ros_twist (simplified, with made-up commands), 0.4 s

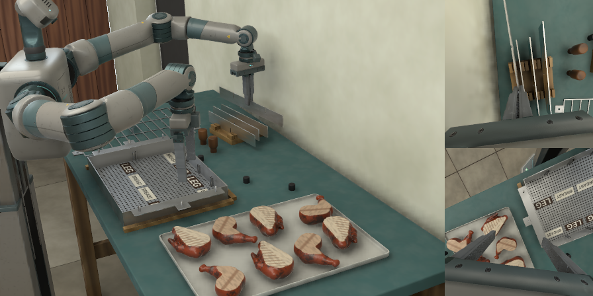R 497 -327 201, 0 0 -100, 19 98 0, 128. L 744 384 125, 0 0 -100, -89 -46 0, 3. Base. Camera 529 -1867 929, 4 91 -40, 100 -7 -5

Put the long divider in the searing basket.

right_twist: {linear: {x: -0.001, y: 0.000, z: 0.000}, angular: {x: 0.00, y: 0.00, z: 0.00}}
right_gripper: {position: 0.128}
left_twist: {linear: {x: -0.183, y: -0.208, z: 0.019}, angular: {x: -0.01, y: -0.01, z: -0.06}}
left_gripper: {position: 0.000}
cmd_vel: {linear: {x: 0.000, y: 0.000}, angular: {z: 0.000}}
